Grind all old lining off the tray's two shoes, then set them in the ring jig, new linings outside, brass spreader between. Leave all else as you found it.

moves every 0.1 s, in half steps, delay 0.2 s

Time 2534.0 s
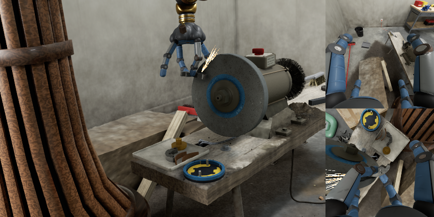C515 R520554572496598480446515583009t500483678i616500677m500512676r384500677e527471485 L409443677575550543565434463195t500610679i610500679m500390679r390500679e303476587

hold
hold
hold
Rt499519488m503481488
hold
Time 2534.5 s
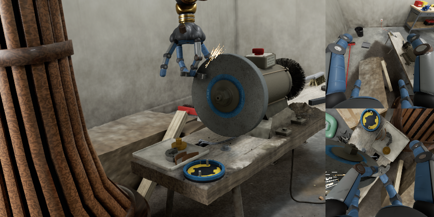C515 R520554572497598480446515583009t500483678i616500677m500512676r384500677e527471485 L409443677575550543565434463195t500610679i610500679m500390679r390500679e303476587

hold
R499500504501500496500
R501502506500500492500
R501502506500500492500
hold
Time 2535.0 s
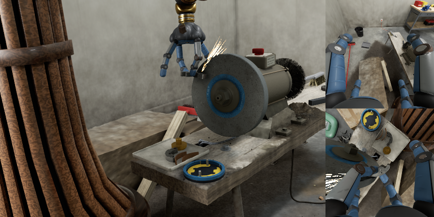C515 R520554573499598481447516583009t500483678i616500677m501512676r384500677e527471486 L409443677575550543565434463195t500610679i610500679m500390679r390500679e303476587

Rt499520488m502482489
hold
hold
hold
Rt499520487m503482489
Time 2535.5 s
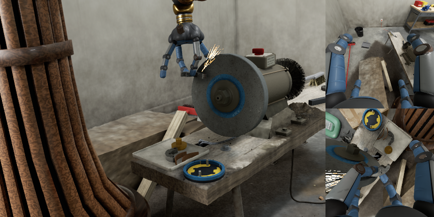C515 R520554573501598480448517583009t500483679i616500677m500512676r384500677e527471486 L409443677575550543565434463195t500610679i610500679m500390679r390500679e303476587

hold
hold
hold
R499502506494494501500
R499504506490490500500
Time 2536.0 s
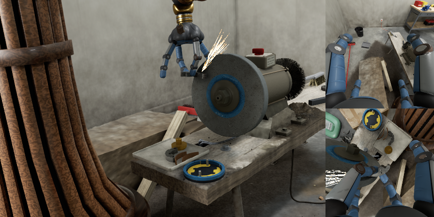C515 R520554573501598480448517583009t500483678i616500677m500512676r384500677e527471486 L409443677575550543565434463195t500610679i610500679m500390679r390500679e303476587

R499504506492492500500
hold
R501502506500498500500t499521487m504483490
Re509492494
hold
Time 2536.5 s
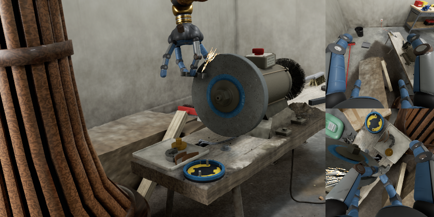C515 R520554573502597475444522580009t500483678i616500677m499512676r384500677e528471490 L409443677575550543565434463195t500610679i610500679m500390679r390500679e303476587

hold
hold
R501502504
Rt499521486
hold
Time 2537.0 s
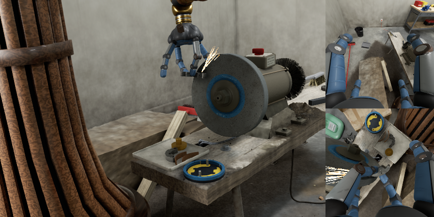C515 R520554573502597475445522580009t500483678i616500677m499512676r384500677e529471490 L409443677575550543565434463195t500610679i610500679m500390679r390500679e303476587

hold
R499502504501494496500
R499502504501492494500
R499500504503494496500t499521486m505484490
R501500504
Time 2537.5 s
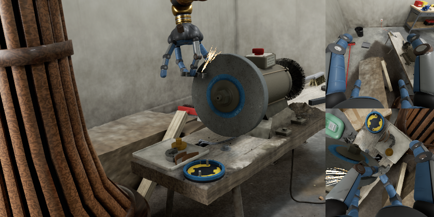C515 R520554573504597476443523579009t500483678i616500677m499512677r384500677e529470490 L409443677575550543565434463195t500610679i610500679m500390679r390500679e303476587

hold
hold
R499504506500498500500
Rt499521486
hold
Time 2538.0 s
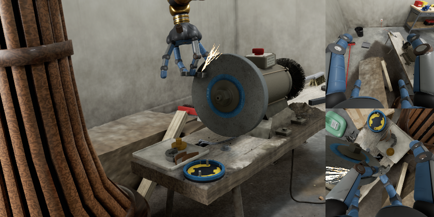C515 R520554573506597476443523579009t500484678i616500677m499513677r384500677e529470489 L409443677575550543565434463195t500610679i610500679m500390679r390500679e303476587

Rt499521486
Rt499521486
Rt499521486m506484491
R502500502502496498500t499521486
R502500502505496497500t498521486
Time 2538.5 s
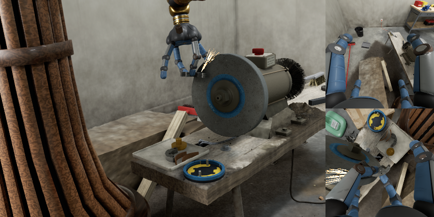C515 R520554573506597476443523579009t500484678i616500677m499513677r384500677e529470489 L409443677575550543565434463195t500610679i610500679m500390679r390500679e303476587

Rt498521486
Rt498521486
Rt498521486m506483490
Rt498521486
Rt498521486
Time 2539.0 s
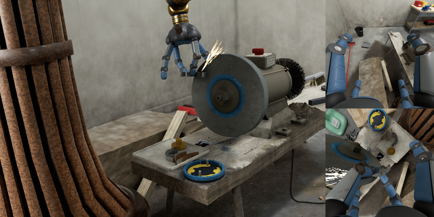C515 R520554572508597479443522579009t500484678i616500677m499513677r384500677e529469488 L409443677575550543565434463195t500610679i610500679m500390679r390500679e303476587

Rt498521486
Rt498521486
Rt498521486
R501502504t498521486
R500502502t498521486
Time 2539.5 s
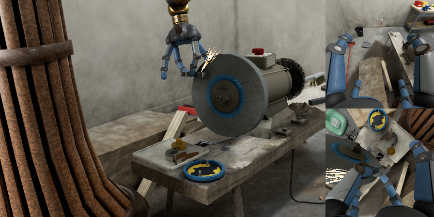C515 R520554572508597478443522579009t500484678i616500677m499513677r384500677e529470488 L409443677575550543565434463195t500610679i610500679m500390679r390500679e303476587

R496502499t498521486
R493500495t498521486m506483490
R488500490t498520486
R486500489t498519488m502480488
R487500491t499516490m497477486
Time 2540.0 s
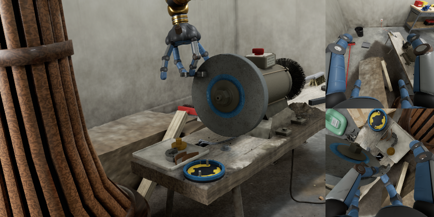C515 R519554571508597479442522579009t500487676i616500677m504516679r384500677e529469486 L409443677575550543565434463195t500610679i610500679m500390679r390500679e303476587

R493500495t499514490m494476485
R496500497t499514490m493476485
hold
hold
Rt499514491m493475485
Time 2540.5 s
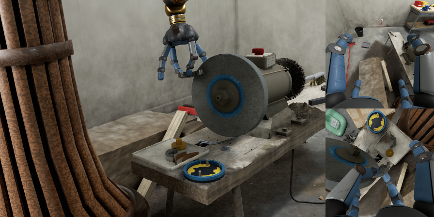C515 R517554569508597479442522578008t500488675i616500677m506517679r384500677e529469485 L409443677575550543565434463195t500610679i610500679m500390679r390500679e303476587

hold
hold
R500500502m493475484
hold
hold
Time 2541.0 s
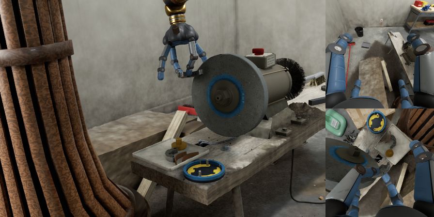C515 R517554569508597479442522578009t500488675i616500677m505517679r384500677e529469485 L409443677575550543565434463195t500610679i610500679m500390679r390500679e303476587

R485470501500500498500t500514491m493474483
R472440499502496500500
R467430492506480503500e524470468
R468438484511464506500e542450451
R472448476517450509500
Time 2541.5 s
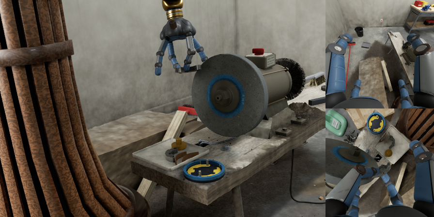C515 R513545568508598481440520577009t500488676i616500677m503516679r384500677e531467482 L409443677575550543565434463195t500610679i610500679m500390679r390500679e303476587

R475456471521440508500t501513492m494474483
R476458467521436506500e535422411
R477462469520440504500e500444402
R485476485512462502500e485472428
Re492488466
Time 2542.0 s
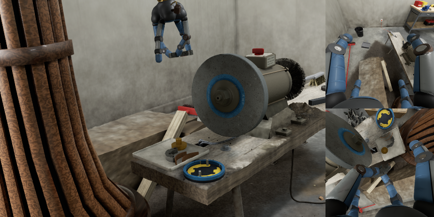C515 R506530561507600505406505534009t500487676i616500677m501516679r384500677e540450464 L409443677575550543565434463195t500610679i610500679m500390679r390500679e304476587

hold
hold
R500502502t501513491m500475483
hold
R516496513497516504500
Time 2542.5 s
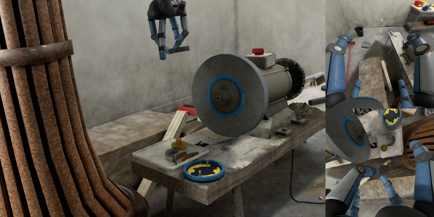C515 R505529560506600507404504529008t500487676i616500677m498515678r384500677e538450461 L409443677575550543565434463195t500610679i610500679m500390679r390500679e303476587

R546490535494546509500
R573486553490566512500
R584486559486570511500
R591490554484556509500e491536559
R602498544484530509500e520506555
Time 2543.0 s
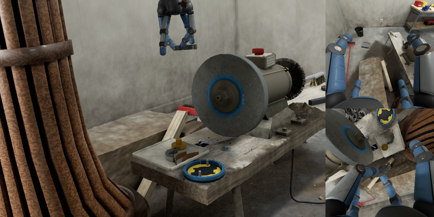C515 R519527569499600498424500565008t500487676i616500677m498515678r384500677e532461469 L409443677575550543565434463195t500610679i610500679m500390679r390500679e303476587

R609504535488508510500
R612508530490496508500
R613510526492490509500t500513492m501475483
R611510525492488509500
R605512524493488507500
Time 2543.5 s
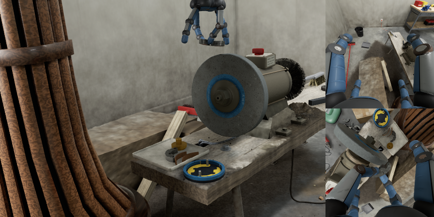C515 R545527577488598487432501573008t500487676i616500677m498515678r384500677e542458486 L409443677575550543565434463195t500610679i610500679m500390679r390500679e304476587

R594518522495490507500
R566526517497494504500
R531536508
R504534509500498498500
R500518522
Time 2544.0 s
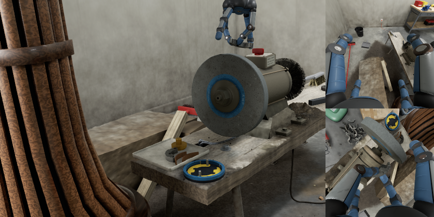C515 R568532582481596481427499568008t500487676i616500677m499514678r384500677e550451498 L409443677575550543565434463195t500610679i610500679m500390679r390500679e303476586

R506504530
R512500531m502475483
R519502526
R526502521
R530502516
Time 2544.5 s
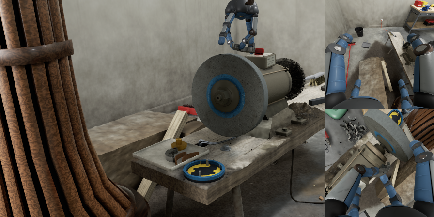C515 R570535587482596481426500568008t500487676i616500677m499514678r396498682e552450505 L408443677575550543565434463195t500610679i610500679m500390679r390500679e304476587

R527498509
R520484504
R513464498
R515464485
R530482461
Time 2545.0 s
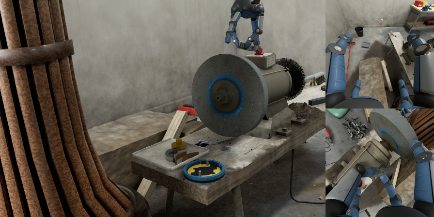C515 R576533589482596481426500567008t500487676i616500677m499514678r386500678e554447507 L409443677575550543565434463195t500610679i610500679m500390679r390500679e303476586

R530498459t500513493m502474482
R516504479
hold
hold
hold
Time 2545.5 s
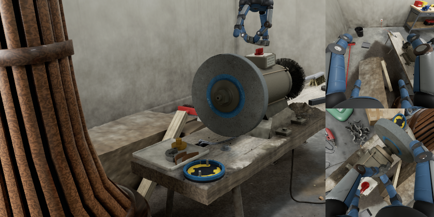C515 R582529582482597481426499567008t500486677i616500677m500514677r385500677e555445502 L409443677575550543565434463195t500610679i610500679m500390679r390500679e303476586

hold
R500500502
hold
hold
hold
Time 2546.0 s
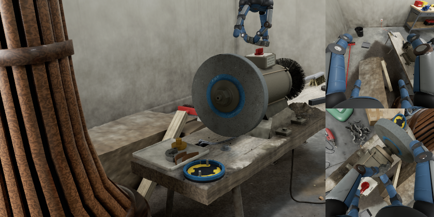C515 R582529582482597481426500567008t500486677i616500677m500514677r385500677e555445502 L409443677575550543565434463195t500610679i610500679m500390679r390500679e303476586

hold
hold
R498504502
R500518502
R499532504
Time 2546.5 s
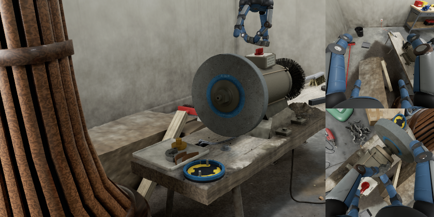C515 R582529582482597481426500567008t500486677i616500677m500514677r385500677e555445502 L409443677575550543565434463195t500610679i610500679m500390679r390500679e303476586

R496530509
R495518517
R492508523
R489502526
R483500525
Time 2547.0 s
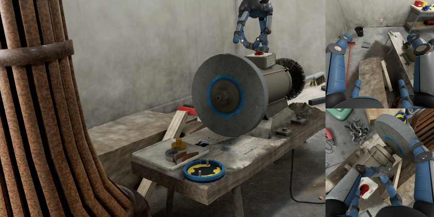C515 R581535584482596481426500567008t500486677i616500677m500514677r385499677e554447506 L409443677575550543565434463195t500610679i610500679m500390679r390500679e303476586

R475500524
R470500521
R466500516
R468498510
R475490505e492510486
